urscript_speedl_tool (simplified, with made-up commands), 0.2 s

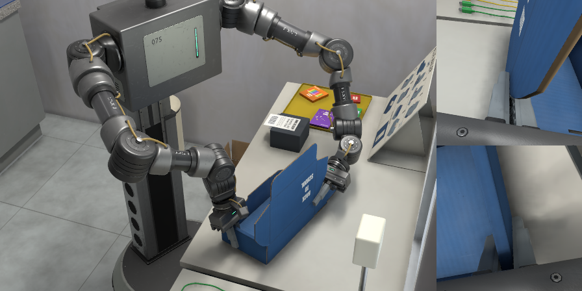R 0 1222 1191, 21 96 -18, -64 0 -77, 9. L 233 1173 1302, -60 32 -73, -77 -1 63, 3. Base. Camera 1252, -3 59 80, 100 4 0

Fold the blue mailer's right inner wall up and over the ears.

right: speedl(in_tool([0.000, 0.000, 0.000, 0.00, 0.00, 0.00]), a=5)
right: rq_move(254)
left: speedl(in_tool([0.000, 0.000, 0.000, 0.00, 0.00, 0.00]), a=5)
left: rq_move(255)
set_base([0.004, 0.000, 0.00])
